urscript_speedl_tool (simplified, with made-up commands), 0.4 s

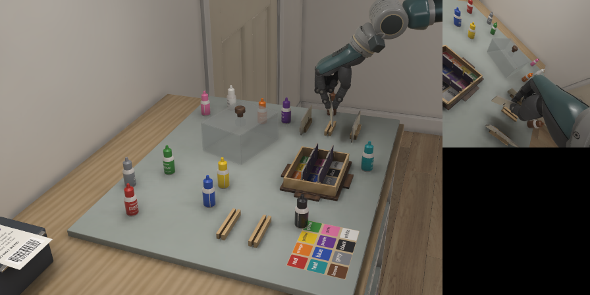R 227 494 1081, -1 100 -1, -96 -1 27, 0, tips 15 38 124, 17 51 125, 6 44 71, -9 40 63, -21 39 57. Base. Camera 596, -2 48 87, 100 5 0

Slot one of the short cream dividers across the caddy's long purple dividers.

speedl(in_tool([0.066, 0.005, -0.014, -0.02, 0.04, -0.72]), a=5)
rq_move(255)
set_thumb([0.000, 0.000, 0.000])
set_index([0.000, 0.000, 0.000])
set_middle([0.000, 0.000, -0.011])
set_ring([0.000, 0.000, -0.011])
set_little([0.001, 0.003, -0.007])
set_base([0.000, 0.000, 0.000])
